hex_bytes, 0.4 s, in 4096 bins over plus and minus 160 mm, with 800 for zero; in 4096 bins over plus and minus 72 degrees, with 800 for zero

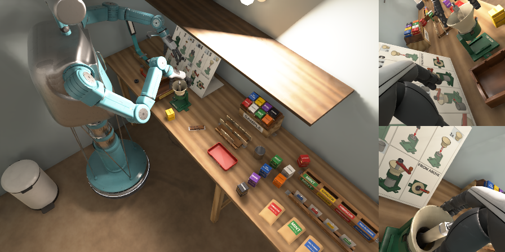R -65 1112 1097, 0 100 1, 98 0 19, 86, tips 16 -4 125, 24 100 126, 6 95 126. L -120 1116 1351, 0 100 0, -77 0 64, 96, tips 15 12 123, 21 -106 124, 4 -106 125. Base. Camera 2069, -1 81 59, 100 1 0

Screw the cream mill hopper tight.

7F77FF7FF7FC8008194217FE77F7EF80582F7F480F842802800800800800800800000800800800800800800800800800800800800
